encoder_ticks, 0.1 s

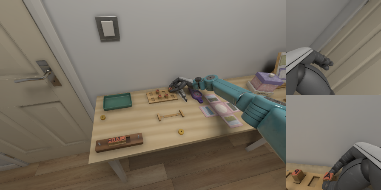R joints 68 42 -68 41 141 -46 -21, 657 -296 29, 0 80 -60, 100 0 0, 4, tips 15 32 124, 16 60 125, 7 44 71. L joints 53 101 18 140 63 -99 155, 376 425 544, 99 -7 -10, -6 -99 10, 96, tips 15 12 123, 21 -106 124, 4 -106 125. Torso joints 265. Base. Head -11 44. Camera 165 -16 503, 70 -14 -70, -20 -98 0
2818,2521,1274,2515,3654,1520,1804,4,15,32,124,16,60,125,7,44,71,2651,3195,2249,3638,2762,925,3808,96,15,12,123,21,-106,124,4,-106,125,265,0,0,2048,1920,2554

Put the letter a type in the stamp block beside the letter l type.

2822,2532,1270,2535,3649,1526,1819,0,16,47,119,17,46,120,7,44,69,2651,3195,2249,3638,2762,925,3808,96,15,12,123,21,-106,124,4,-106,125,265,0,0,2048,1921,2554
